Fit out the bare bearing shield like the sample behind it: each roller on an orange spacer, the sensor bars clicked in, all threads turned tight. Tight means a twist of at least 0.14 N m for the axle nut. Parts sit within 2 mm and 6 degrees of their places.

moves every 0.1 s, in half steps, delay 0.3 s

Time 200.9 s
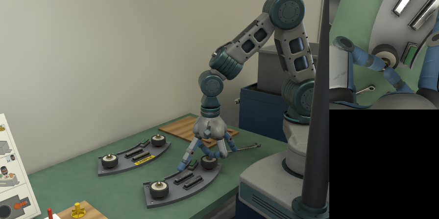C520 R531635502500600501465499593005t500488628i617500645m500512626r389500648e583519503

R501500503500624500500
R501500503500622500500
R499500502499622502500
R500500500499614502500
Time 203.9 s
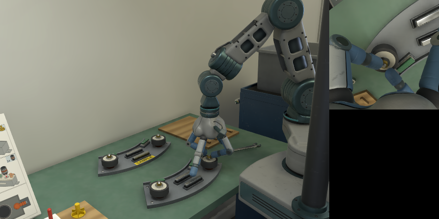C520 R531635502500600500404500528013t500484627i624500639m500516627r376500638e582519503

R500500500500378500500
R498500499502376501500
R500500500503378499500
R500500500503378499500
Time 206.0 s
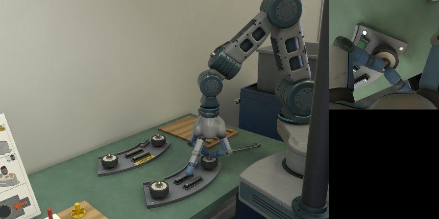C520 R531635502500600500581500441005t500489628i624500639m500513628r376500638e581518504

R500500500502574501500i495500504m500497498r505500504
R499500502500610500500i495500504r505500504
R497500501499622502500i493500505r507500505
R497500501499622502500i494500505
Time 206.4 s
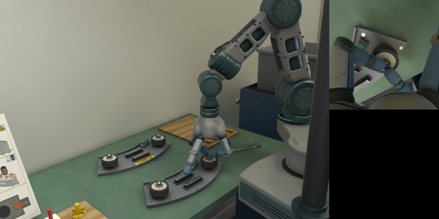C520 R531635502500600501564500423005t500489627i620500641m500513627r380500641e581518504

R499500502500622500500i494500504r506500504
R500500500500622500500
R500500500500622500500e504506497
R498500499499622502500i499500501r501500501
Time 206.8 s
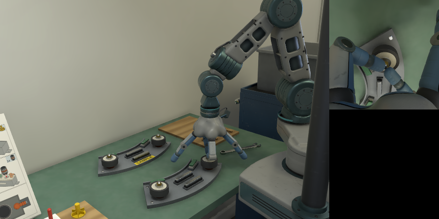C520 R531635502500600501481500402005t500489627i614500646m500513627r386500646e581518504

R500500500499624502500
R498502499497622501500
R498500499497622501500
R498500499498622499500
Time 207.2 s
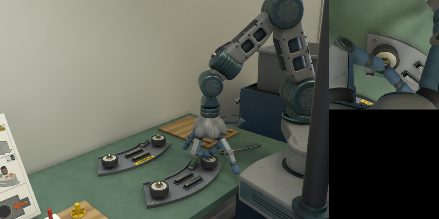C520 R531635502499600501411500454005t500489627i612500648m500512627r388500647e582519503

R498500499500622500500m500499499
R497500501500622500500
R497500501499622502500m500499500
R496502500499624502500e504506497
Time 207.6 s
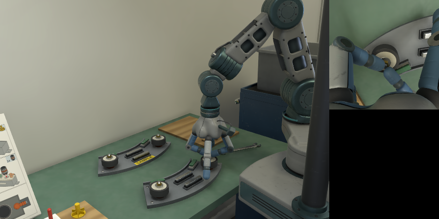C520 R531635502500600501409500541005t500488628i611500648m500512627r388500648e582519503

R497502501500624500500
R498500504500622500500
R498500504499622502500
R498500504499622502500
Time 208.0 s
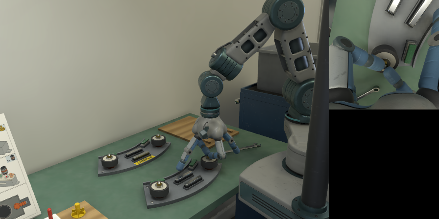C520 R531636502500600501476499597005t500488627i611500648m500512627r388500648e582520503

R501500503500622500500
R499502502500622500500
R500500500499624502500
R500500500499596502500e508506498
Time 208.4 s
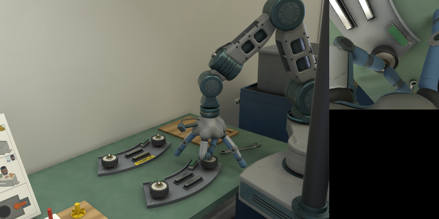C520 R531636502500600501560500580005t500488627i611500648m500512627r388500648e583520503

R500500500500548500500
hold
hold
hold
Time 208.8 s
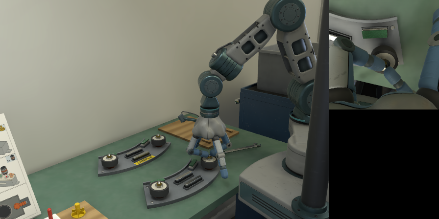C520 R531636502500600501597500526005t500489627i611500648m500513628r388500648e584521502

Rm500499499
Rt500500499m500501500
Rt500498500m500502500
Rt500496500m500504500
Rt500496501i502500498m500503500r498500499
Ri507500495r493500495
Ri510500493r491500493
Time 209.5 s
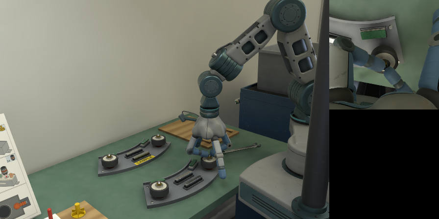C520 R531636502500600501597500526007t500488627i611500648m500514628r388500648e584521502

Rt500499500i509500493r491500493
R500500500500474500500i506500495r494500495
R500500500500426500500r496500497
R500500500500390500500i502500498
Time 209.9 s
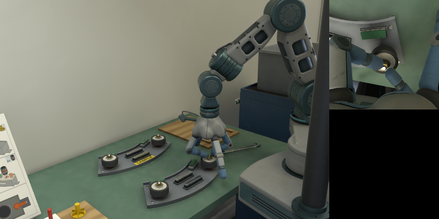C520 R531636502500600501597500526013t500485628i619500643m500516628r382500643e584521502

R500500500500378500500r499500499
R500500500501378498500i501500499
R500500500501378498500i501500499
R500502500501378498500
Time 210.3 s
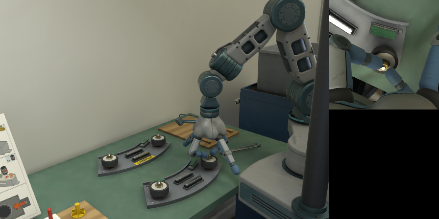C520 R531636502500600500567500574013t500484627i623500639m500516628r377500639e583520503

R500500500500378500500
R499500502500378500500
R500500500500378500500
R500500500501378498500
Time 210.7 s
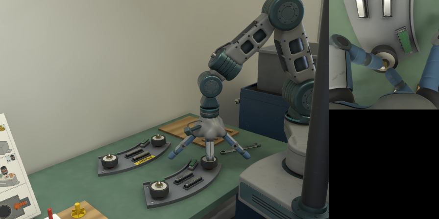C520 R531636502500600501484499599013t500484627i624500638m500516628r376500638e582519503

R500500500501378498500
R500500500501378498500
R500500500500378500500
R500500500500378500500
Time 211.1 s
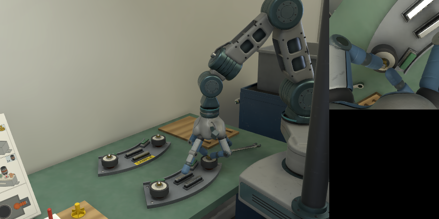C520 R531636502500600500413500549013t500484627i624500638m500516628r376500638e581519504

R500500500500378500500
R500500500503378499500
R500500500503378499500
R500500500500378500500
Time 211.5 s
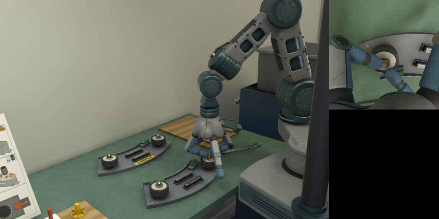C520 R531636502500600500407500462013t500484627i624500638m500516628r376500638e581518504

R500500500500378500500
R502500501500378500500e505506498
R500498500503378499500
R502498501502378501500
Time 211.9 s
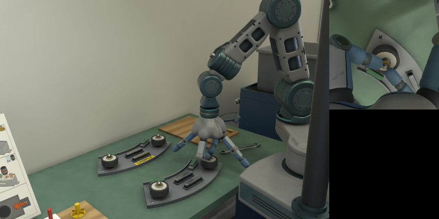C520 R531636502500600500472500404013t500484627i624500638m500516628r376500638e581518504

R498500499500378500500
R498500499500404500500
R502500501500452500500
hold
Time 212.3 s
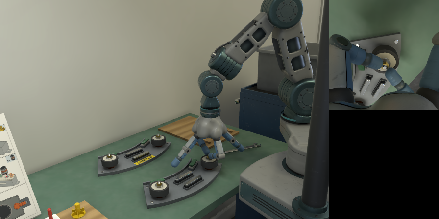C520 R531636502500600500558500418013t500484627i624500638m500516628r376500638e581518504

hold
hold
Rt500505500m500495500
hold
